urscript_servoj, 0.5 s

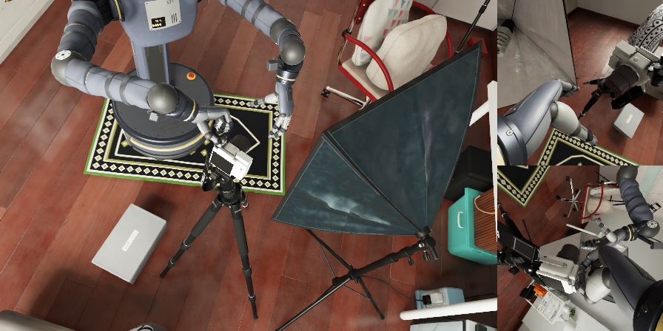R joints 103 28 -85 64 -60 57 71, 714 -64 962, 80 24 -56, -43 87 -24, 0, tips 16 41 105, 19 50 107, 7 45 63, -10 43 56, -22 42 51. L joints 82 25 -48 73 69 -89 58, 661 98 907, -16 -53 -83, -96 -10 25, 96, tips 15 12 123, 21 -106 124, 4 -106 125, -13 -107 122, -28 -104 102. Torso joints 450. Camera 1125 -356 1817, -33 32 -89, 48 86 14
servoj([1.8045, 0.4853, -1.4792, 1.1151, -1.0498, 0.9865, 1.2454]) # right
rq_move(255) # right
set_thumb([0.016, 0.041, 0.105]) # right
set_index([0.019, 0.050, 0.107]) # right
set_middle([0.007, 0.045, 0.063]) # right
set_ring([-0.010, 0.043, 0.056]) # right
set_little([-0.022, 0.042, 0.051]) # right
servoj([1.4270, 0.4377, -0.8291, 1.2751, 1.2026, -1.5455, 1.0188]) # left
rq_move(0) # left
set_thumb([0.015, 0.012, 0.123]) # left
set_index([0.021, -0.106, 0.124]) # left
set_middle([0.004, -0.106, 0.125]) # left
set_ring([-0.013, -0.107, 0.122]) # left
set_little([-0.028, -0.104, 0.102]) # left
set_torso([0.450])

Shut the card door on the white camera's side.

servoj([1.7940, 0.4847, -1.4805, 1.1112, -1.0513, 0.9809, 1.2380]) # right
set_thumb([0.018, 0.040, 0.105]) # right
set_index([0.020, 0.050, 0.107]) # right
set_middle([0.007, 0.044, 0.064]) # right
set_ring([-0.010, 0.043, 0.057]) # right
set_little([-0.021, 0.041, 0.051]) # right
servoj([1.4279, 0.4347, -0.8302, 1.2685, 1.2020, -1.5444, 1.0160]) # left
